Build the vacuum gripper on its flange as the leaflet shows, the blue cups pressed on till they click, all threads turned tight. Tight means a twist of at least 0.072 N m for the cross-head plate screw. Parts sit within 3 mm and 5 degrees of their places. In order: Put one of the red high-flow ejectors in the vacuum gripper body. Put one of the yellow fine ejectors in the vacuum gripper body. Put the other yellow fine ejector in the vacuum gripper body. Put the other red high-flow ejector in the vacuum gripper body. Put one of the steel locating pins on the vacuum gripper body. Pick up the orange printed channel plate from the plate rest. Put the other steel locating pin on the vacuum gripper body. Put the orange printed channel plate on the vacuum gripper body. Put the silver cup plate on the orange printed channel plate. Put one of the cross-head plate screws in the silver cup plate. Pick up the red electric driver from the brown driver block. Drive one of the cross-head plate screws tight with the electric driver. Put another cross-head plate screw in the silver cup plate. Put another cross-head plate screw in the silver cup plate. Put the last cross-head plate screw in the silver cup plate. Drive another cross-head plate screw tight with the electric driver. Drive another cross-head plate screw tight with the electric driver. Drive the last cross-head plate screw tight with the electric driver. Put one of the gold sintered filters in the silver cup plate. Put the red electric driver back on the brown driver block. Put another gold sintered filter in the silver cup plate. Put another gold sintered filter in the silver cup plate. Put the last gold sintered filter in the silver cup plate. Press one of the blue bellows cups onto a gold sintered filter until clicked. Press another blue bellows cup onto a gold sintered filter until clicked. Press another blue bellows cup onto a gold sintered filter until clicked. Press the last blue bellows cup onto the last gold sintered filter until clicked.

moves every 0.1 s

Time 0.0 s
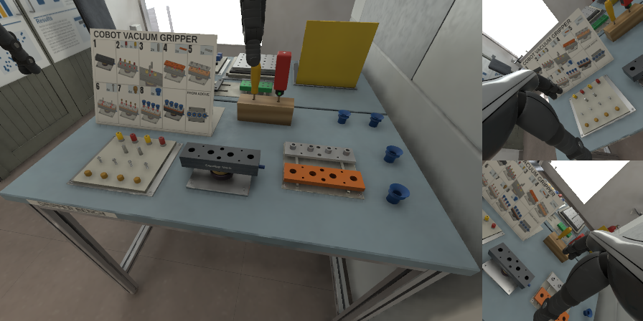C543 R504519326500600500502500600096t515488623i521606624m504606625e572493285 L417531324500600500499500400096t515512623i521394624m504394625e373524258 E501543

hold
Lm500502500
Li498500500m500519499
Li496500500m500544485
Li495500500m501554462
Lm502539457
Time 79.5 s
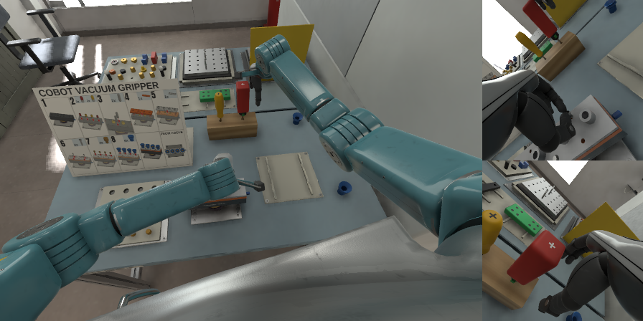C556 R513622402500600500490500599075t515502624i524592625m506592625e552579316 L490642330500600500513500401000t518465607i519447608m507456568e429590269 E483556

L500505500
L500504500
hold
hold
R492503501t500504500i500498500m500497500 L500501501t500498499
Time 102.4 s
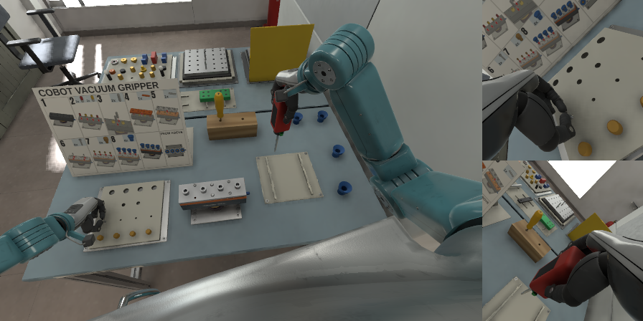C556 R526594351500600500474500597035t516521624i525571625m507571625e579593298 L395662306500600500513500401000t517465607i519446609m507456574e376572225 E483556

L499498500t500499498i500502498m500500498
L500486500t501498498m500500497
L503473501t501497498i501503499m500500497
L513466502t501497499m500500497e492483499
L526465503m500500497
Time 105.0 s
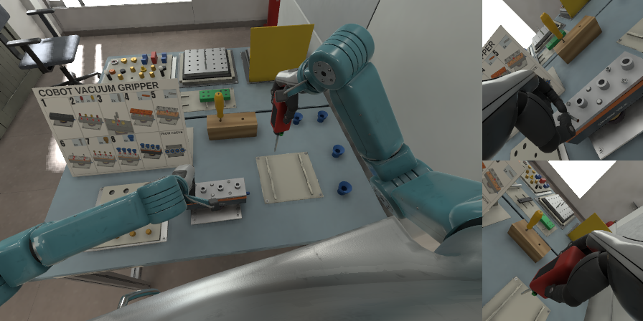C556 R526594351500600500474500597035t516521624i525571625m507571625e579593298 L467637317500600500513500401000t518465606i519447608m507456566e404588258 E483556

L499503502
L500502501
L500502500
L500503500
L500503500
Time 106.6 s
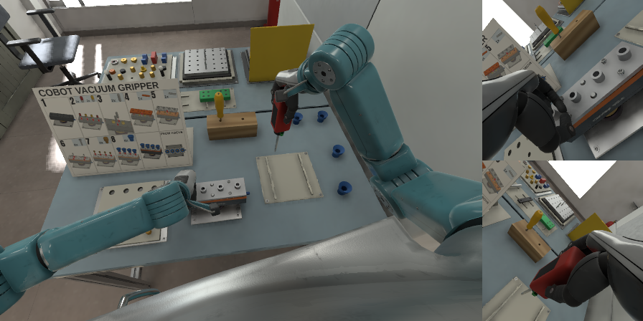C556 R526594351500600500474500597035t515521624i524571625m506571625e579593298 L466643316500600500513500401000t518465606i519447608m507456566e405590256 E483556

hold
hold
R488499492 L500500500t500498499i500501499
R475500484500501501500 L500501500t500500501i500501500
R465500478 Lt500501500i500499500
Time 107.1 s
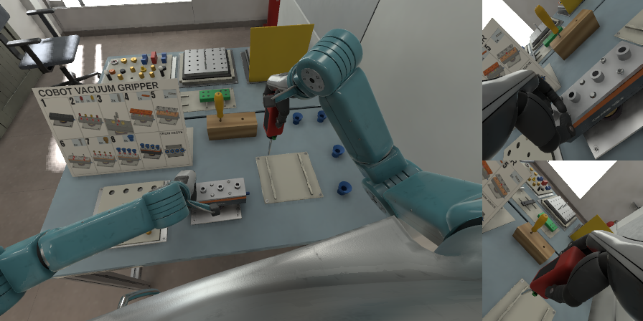C556 R519594347499600500475500597035t515521624i524571625m506571626e575594298 L466643317500600500513500401000t518466607i519447608m507456566e405590256 E483556

R460500475500501501500 Lt500502500i500498500
R457500473500501501500e477496511 Lt500503500i500495500m500500501
R457499473500502501500e492478527 Lt500508501i499489499m500501503
R460500474e497465537 L500497500t499507500i498490500m500500506
R464502477499502501500e492465534 L500493500t500503500i499493500m499500506
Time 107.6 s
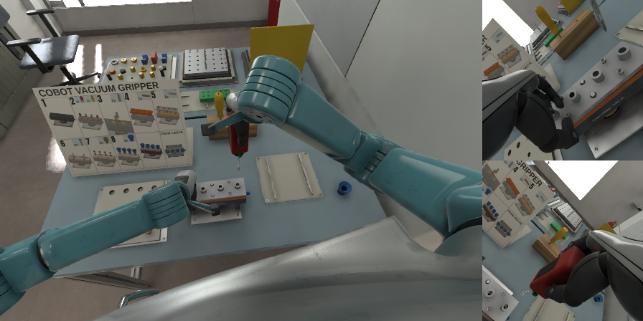C556 R497595333498600501478499597035t515521624i524571625m506571626e566588308 L466643316500600500513500401012t518473607i518436608m507457571e405590256 E483556

R474508483e490480518 L497481499t500499499
R485512490e493497503 L491472495m500500502
R494509496e498503498 L477478486e475486491
L462490479m500500501
L455504476
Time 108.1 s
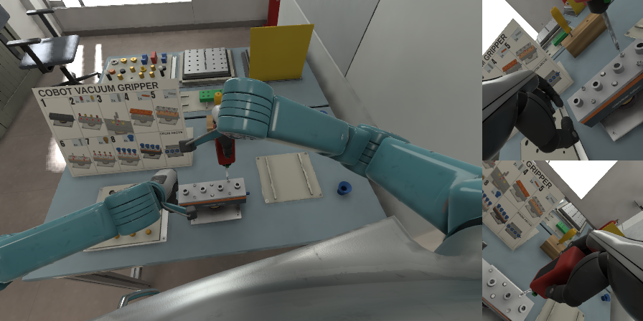C556 R491599329497600500479500598035t515521624i524571625m506571626e563584312 L454634310500600501513501401011t518472606i518434608m506457574e395584251 E483556

L456516476
L461527478
L465536481e482492469
L469541484
L473542486
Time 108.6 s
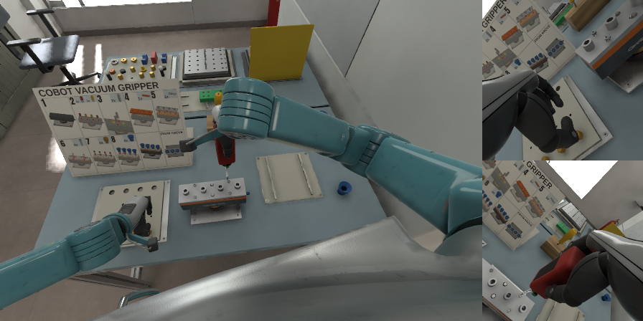C556 R491599329497600500478500598035t515521624i524571625m506571626e563584312 L435651300500600500513500401011t518471606i518434608m506457574e383580233 E483556

L481540489
L490535493
L497526497
R500499500 L499516500
L500507500
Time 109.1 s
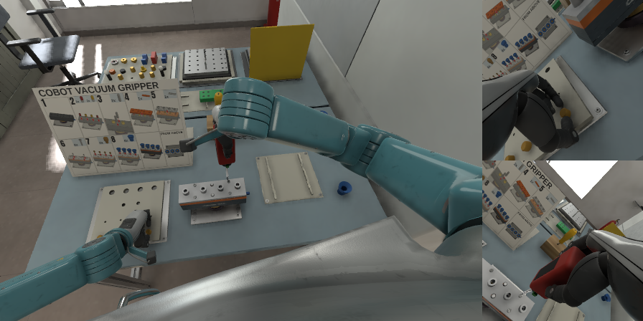C556 R491599329497600500478500598035t515521624i524571625m506571626e563584312 L431665297500600500513500401011t518472606i518434608m506457574e385584229 E483556

L500502500
hold
hold
R500502500500500499500
R500505500
R500505500500500499500
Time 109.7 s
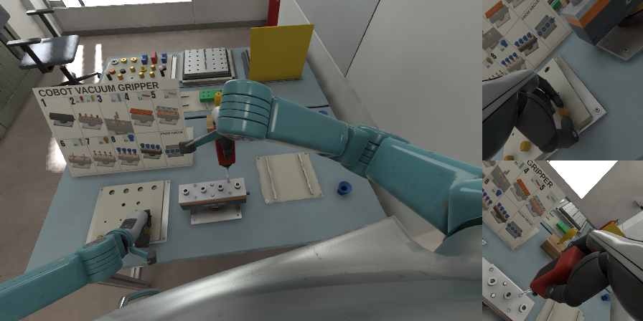C556 R491600329498600500478500598035t515521624i524571625m506571626e563584312 L431665297500600500513500401011t518472606i518434608m506457574e385584229 E483556

R500505500
R500505500
R500504500
R501506500
R501507500
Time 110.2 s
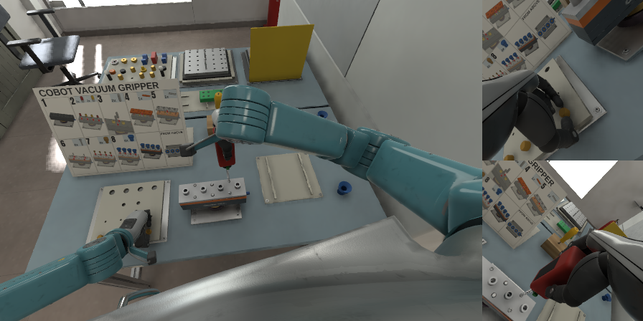C556 R491602329498600500478500598035t515521624i524571625m506571625e563585311 L431665297500600500513500401011t518472606i518434608m506457574e385584229 E483556

R501507500
hold
hold
hold
hold
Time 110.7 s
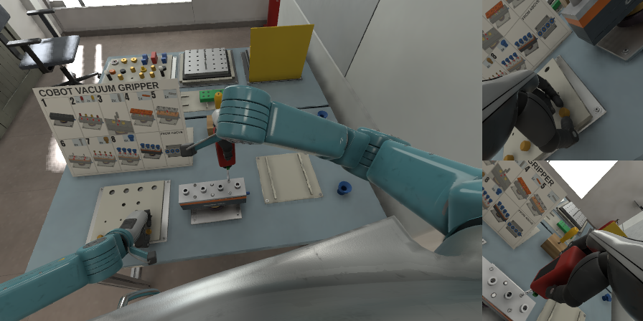C556 R491602329498600500478500598035t515521624i524571625m506571625e563585311 L431665297500600500513500401011t518472606i518434608m506457574e385584229 E483556

hold
R501507499
hold
hold
R500507500
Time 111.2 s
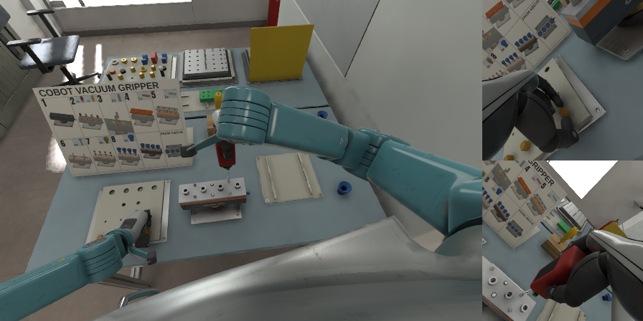C556 R491602329498600500478499598035t515521624i524571625m506571625e563585311 L431665297500600500513500401011t518472606i518434608m506457574e385584229 E483556

hold
hold
hold
hold
hold
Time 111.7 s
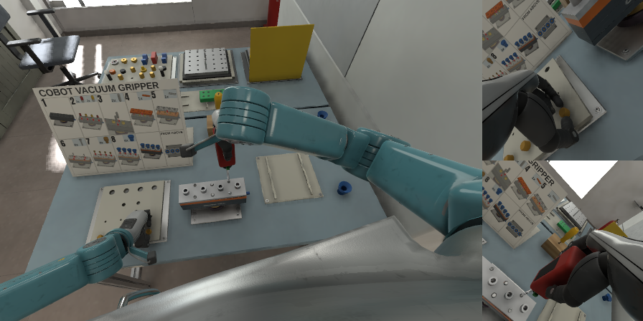C556 R491602329498600500478500598035t515521624i524571625m506571625e563585311 L431665297500600500513500401011t518472606i518434608m506457574e385584229 E483556

R501507500
hold
hold
hold
hold
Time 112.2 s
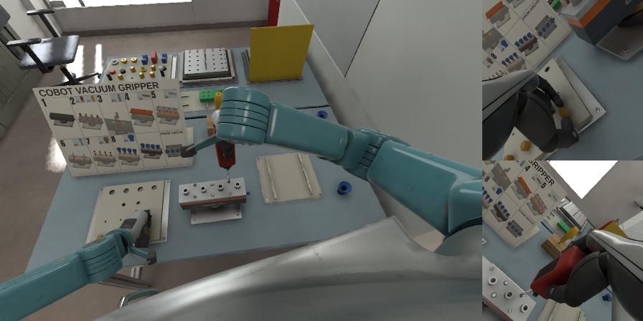C556 R491602329498600500478500598035t515521624i524571625m506571625e563585311 L431665297500600500513500401011t518472606i518434608m506457574e385584229 E483556

hold
hold
hold
hold
R501507499
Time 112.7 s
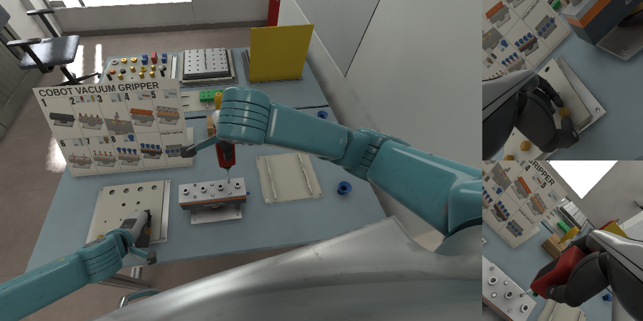C556 R491602329498600500478500598035t515521624i524571625m506571625e564585311 L431665297500600500513500401011t518472606i518434608m506457574e385584229 E483556

hold
hold
hold
hold
hold
